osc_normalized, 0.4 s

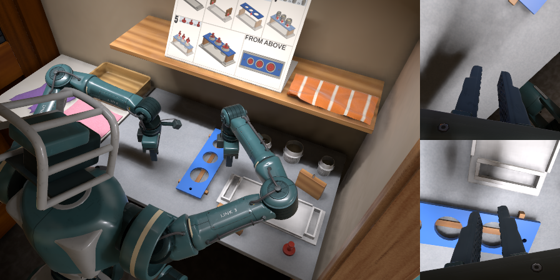R 459 -237 134, 0 -1 -100, -91 -42 1, 20. L 361 2 135, 0 0 -100, -90 -43 0, 20. Base. Camera -222 -480 1012, 62 29 -73, 45 -89 3

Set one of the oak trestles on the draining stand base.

[-0.200, -0.106, 0.064, -0.002, 0.002, -0.209, 0.37, 0.000, 0.000, 0.000, 0.000, 0.000, 0.000, 0.63, 0.000, 0.000, 0.000]
